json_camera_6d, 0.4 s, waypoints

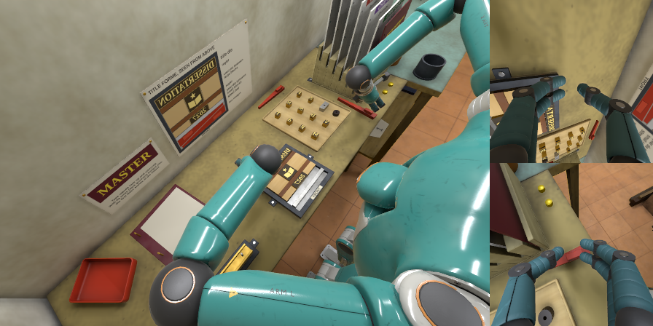R 498 -239 884, 62 11 77, 42 79 -45, 24, tips 0 -20 145, 12 21 146, -12 20 146. L 10 38 735, -16 19 97, -74 -67 1, 17, tips 0 18 145, 12 -16 147, -12 -17 147. Base. Camera 740, -8 -52 -85
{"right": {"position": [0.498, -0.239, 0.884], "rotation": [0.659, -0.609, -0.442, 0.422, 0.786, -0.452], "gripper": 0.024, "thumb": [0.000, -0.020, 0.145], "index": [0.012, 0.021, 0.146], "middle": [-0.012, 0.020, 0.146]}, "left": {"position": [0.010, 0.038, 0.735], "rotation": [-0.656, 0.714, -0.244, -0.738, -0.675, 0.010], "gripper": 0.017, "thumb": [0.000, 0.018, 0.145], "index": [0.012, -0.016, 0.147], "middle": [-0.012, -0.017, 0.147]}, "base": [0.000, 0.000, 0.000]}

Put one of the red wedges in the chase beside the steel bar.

{"right": {"position": [0.499, -0.239, 0.883], "rotation": [0.905, -0.018, -0.424, -0.135, 0.935, -0.327], "gripper": 0.015, "thumb": [0.000, -0.018, 0.145], "index": [0.012, 0.018, 0.146], "middle": [-0.012, 0.017, 0.147]}, "left": {"position": [0.010, 0.038, 0.736], "rotation": [-0.656, 0.714, -0.244, -0.738, -0.675, 0.011], "gripper": 0.017, "thumb": [0.000, 0.018, 0.146], "index": [0.012, -0.016, 0.146], "middle": [-0.012, -0.017, 0.147]}, "base": [0.000, 0.000, 0.000]}
